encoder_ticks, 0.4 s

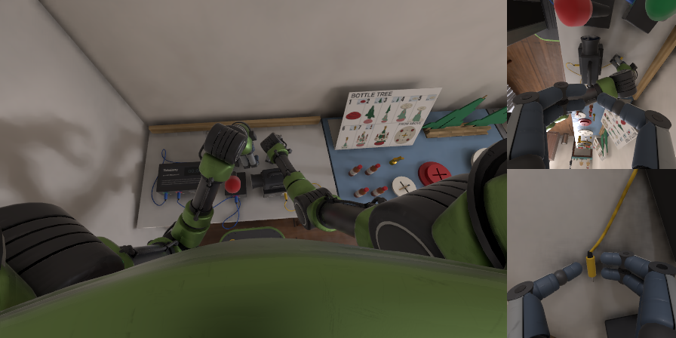R joints -14 11 59 -33 -47 -120, 536 -145 6, -6 2 -100, -88 47 6, 23, tips 0 -21 129, 12 20 131, -12 20 131. L joints -38 -2 136 -12 -92 -142, 384 -31 363, -1 -30 -95, 100 -2 0, 14, tips 0 16 130, 12 -15 131, -12 -15 131. Torso joints 784. Base. Camera 89 -5 984, 37 -3 -93, -9 -100 0
1884,2172,2724,1667,1514,685,23,0,-21,129,12,20,131,-12,20,131,1613,2020,3594,1914,1006,437,14,0,16,130,12,-15,131,-12,-15,131,784,0,0,2048

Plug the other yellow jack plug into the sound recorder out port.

1884,2185,2682,1651,1539,709,24,0,-21,129,12,20,131,-12,20,131,1614,2020,3593,1916,1006,436,14,0,16,129,12,-16,131,-12,-15,131,784,0,0,2048
